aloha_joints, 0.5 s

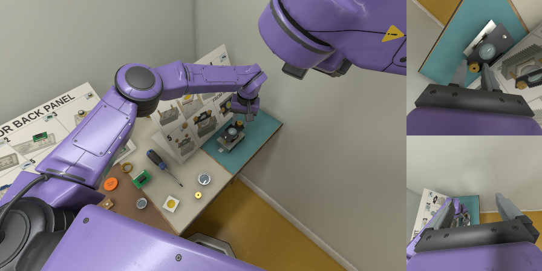R joints 149 23 71 111 57 107 65, 484 -70 466, 74 -27 -62, -34 -94 0, 94. L joints 95 6 65 58 82 86 -150, 594 25 100, 0 0 -100, -11 99 0, 35. Torso joints 821. Base. Head 18 56. Camera 118 22 675, 53 17 -83, 31 -95 0
[1.659, 0.098, 1.142, 1.014, 1.440, 1.508, -2.625, 0.37, 2.594, 0.396, 1.246, 1.930, 0.993, 1.871, 1.136, 1.00, 0.821, 0.000, 0.000, 0.000, 0.316, 0.976]

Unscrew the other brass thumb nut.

[1.653, 0.101, 1.152, 1.017, 1.422, 1.511, -2.179, 0.13, 2.594, 0.396, 1.246, 1.930, 0.993, 1.871, 1.136, 1.00, 0.821, 0.000, 0.000, 0.000, 0.316, 0.976]
